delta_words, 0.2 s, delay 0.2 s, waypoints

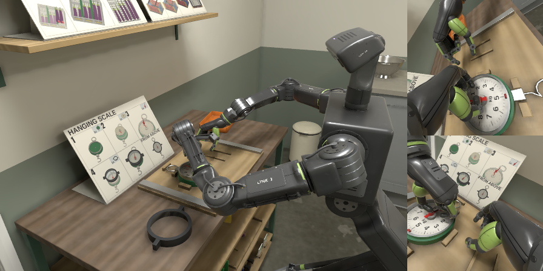R -7 613 1122, -24 93 -29, -95 -17 24, 26, tips 15 18 124, 15 75 125, 7 43 74, -10 41 66, -22 39 59. L -46 640 1020, -2 100 -3, -20 -4 -98, 9, tips 17 -30 105, 18 -64 108, 7 -44 74, -10 -40 66, -21 -39 60. Base. Camera 1521, -1 45 90, 100 2 0

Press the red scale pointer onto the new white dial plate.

R right 0 tipaway 0 close 1t500500500i500500500m500500500r500500500l501500500 L left 1 down 9 ccw 2 open 1t499501502i500500500m500500500r500501499l500500500 B500500500
